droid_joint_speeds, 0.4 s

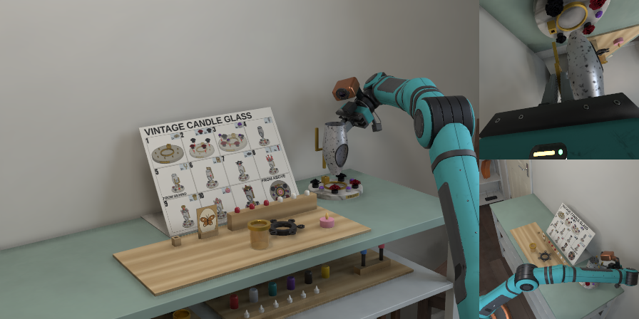R joints 18 36 60 50 109 -111, 922 -107 957, -14 81 -57, -99 -17 0, 8. Camera -759 833 1424, 90 -34 -27, -36 -93 -4

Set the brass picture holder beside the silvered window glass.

[0.00, 0.00, 0.03, -0.01, -0.01, -0.03, 1.00]
